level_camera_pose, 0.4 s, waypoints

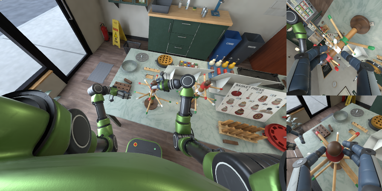R 83 549 420, -44 65 61, 81 0 59, 41, tips 0 -30 146, 12 29 147, -12 28 146. L -112 639 374, 93 35 -8, -17 63 75, 34, tips 0 26 145, 12 -25 147, -12 -25 147. Base. Camera 898, 0 87 50, 100 0 0
R521637355456565561581500559041t500500500i500500500m500500500 L472660344593535492483563575034t500500500i500500500m500500500 B500500500

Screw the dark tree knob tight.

R521637355456565561581500559016t500513497i500489498m500491499
